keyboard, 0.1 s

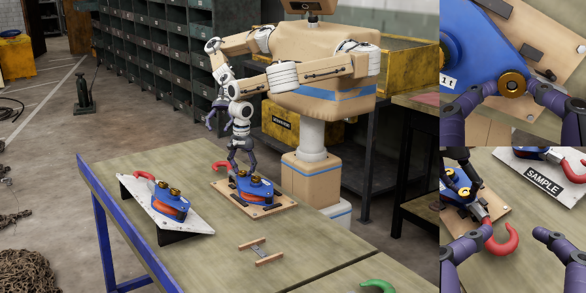R -31 636 1763, -20 57 -80, -97 0 24, 46, tips 0 -31 146, 0 31 147. L 53 735 1570, 0 100 0, -85 0 52, 30, tips 0 23 146, 0 -24 147. Base. Camera 807, -1 37 93, 100 4 0

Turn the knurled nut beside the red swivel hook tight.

R> x1 L> e7 x17 thumb 0 -10 -5 index 0 13 -6
